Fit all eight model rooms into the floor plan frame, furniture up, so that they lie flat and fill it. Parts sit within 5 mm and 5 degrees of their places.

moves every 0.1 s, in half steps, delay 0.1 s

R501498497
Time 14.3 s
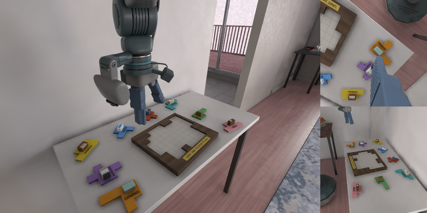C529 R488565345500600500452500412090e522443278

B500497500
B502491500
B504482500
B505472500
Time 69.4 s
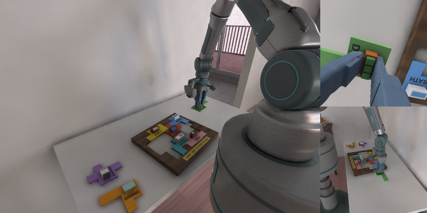C529 R554618461500600500423500437017e563470414

R422492403500558500500
R415498396500564500500
R415498394499564502500
R415496395499564502500
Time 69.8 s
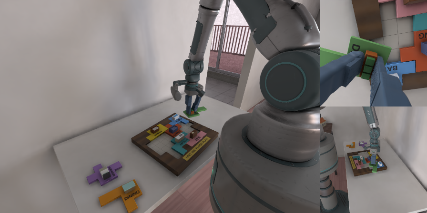C529 R536617440501600501403501477017e550465405

R416498394500564502500
R415498394500564502500
R415498393498564502500
R415498394498564500500
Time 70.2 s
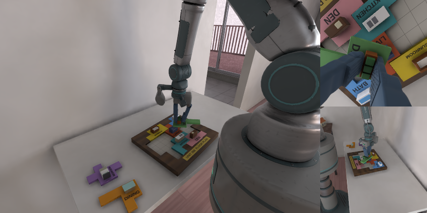C529 R518617417500600501403500525017e534462394

R415498396498564501500
R421498404501560502500
R432498416501550502500
R455506446498532501500
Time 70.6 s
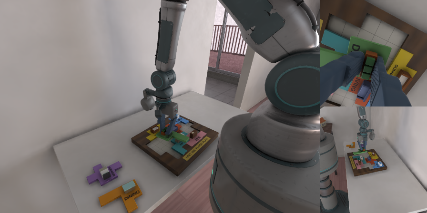C529 R502617399500600501420500560017e523461383

R480512475498516501500
R495508494
hold
R501498499
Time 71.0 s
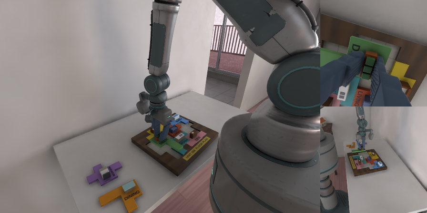C529 R498619393500600500427500569017e518463378

hold
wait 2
R500498500
hold
hold
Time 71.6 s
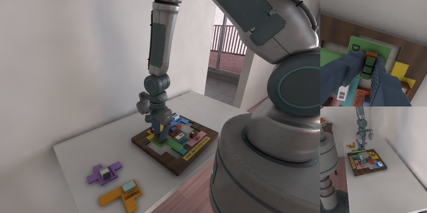C529 R498619394500600500427500569017e518463379

R503498500
hold
R501498499
R501500499
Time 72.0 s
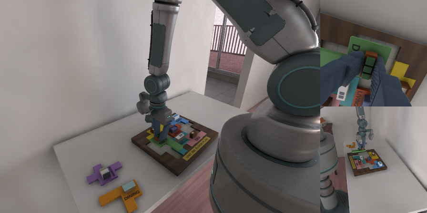C529 R498619394500600500427500569017e518463379

R503506500
R504518502
R503532500
R501538499
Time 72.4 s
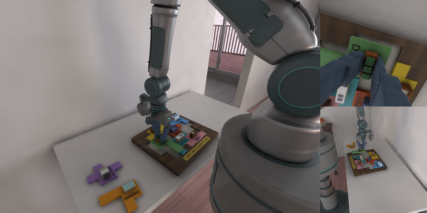C529 R498624394500600500427500569017e516467381

R501534499
R501524499
R501514499
R500510500
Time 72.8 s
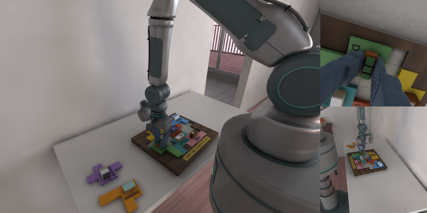C529 R498630394500600500427500569017e512472383

R501510499
R503508497
hold
R503502497
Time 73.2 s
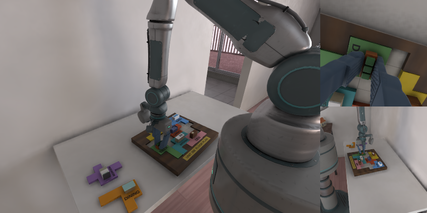C529 R498631394500600501427499569017e512473384

hold
hold
R503502494
hold
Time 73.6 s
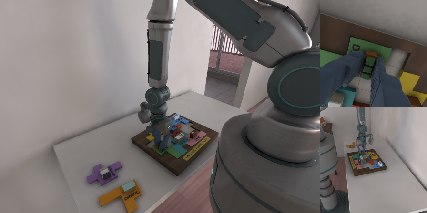C529 R498632394499600501427499569017e512473384

hold
R503502494499500499523
hold
hold
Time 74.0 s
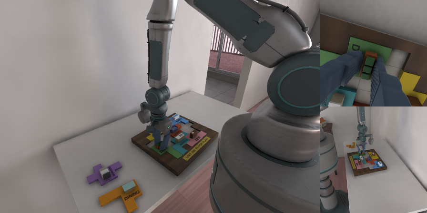C529 R498632394500600500427500569039e511474384

hold
hold
hold
R501484499
R499466499
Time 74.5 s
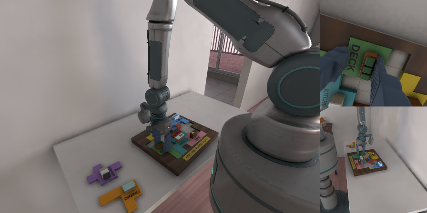C529 R498632394500600500427500569040e512473383

R496450496
R493446484500502500500
R477462456500508500500
R457484424500512500500
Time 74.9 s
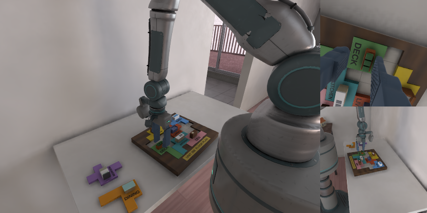C529 R497622391500600500428500570040e515465376

R443498398500514500500
R436498387500516500500
R434498382500516500500
R436498384499516502500
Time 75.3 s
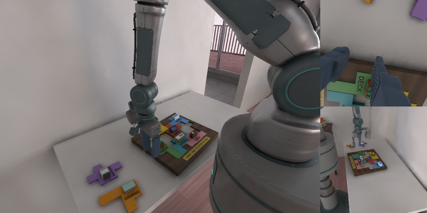C529 R484621370500600501437500577040e505465358

R440500392499516502500
R449500408499514502500
R467506438497510501500
R485510471
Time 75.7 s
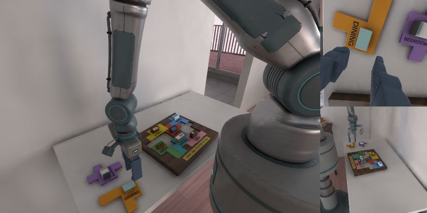C529 R473621350500600501445499583040e501466345

R497508493
hold
hold
hold
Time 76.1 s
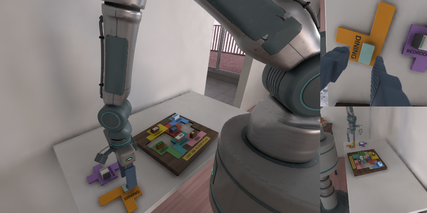C529 R471623346500600500446500584040e499468343

hold
hold
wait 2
R498506499
R494520498
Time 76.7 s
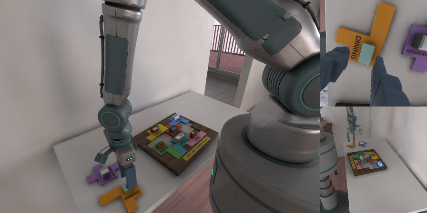C529 R470623346500600500446500584040e499469343

R494542498
R498556499
R501546498
R503528499
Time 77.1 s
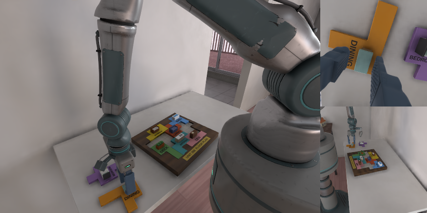C529 R469633345501600500446500584040e493478343

R504510500
hold
hold
hold
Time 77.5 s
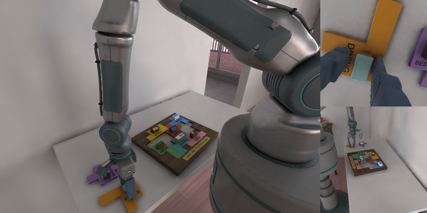C529 R469636345500600500446500584040e492479343

R502498501502500501460
hold
R503498499500500500500
hold
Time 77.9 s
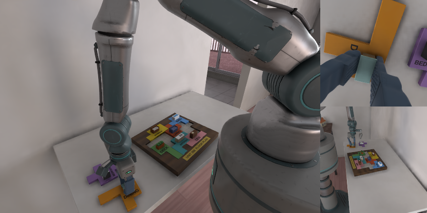C529 R469636345500600500446500584022e492479343

hold
hold
R502484501
R502468501
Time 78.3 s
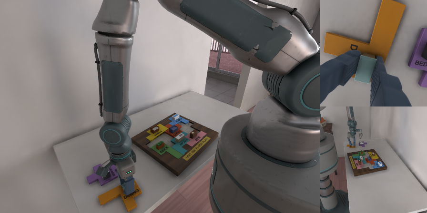C529 R469635345500600500446500584022e492478343

R502438501
R506416506
R516422524500498500500
R528448549498494499500
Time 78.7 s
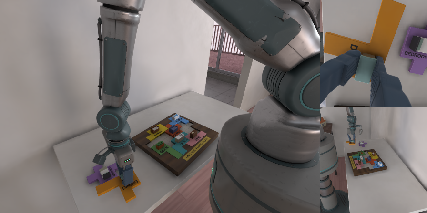C529 R470620347499600501446499584022e501466343

R541474581498492499500
R553492605500490500500
R560498614502488501500
R561498613503488500500
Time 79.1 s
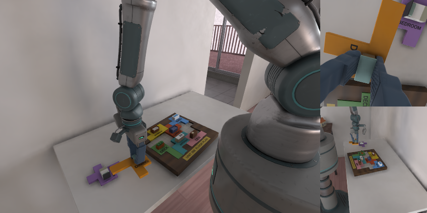C529 R480617368499600499439500580022e508462359

R560498613501488498500
R560498614501488498500
R560498615501488498500
R559498612503488500500
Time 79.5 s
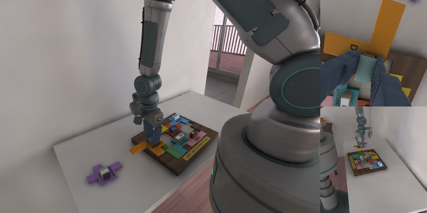C529 R493617393500600499432500574022e517462376

R553498602503490500500
R545500587501492499500
R529506554501494499500
R513512524
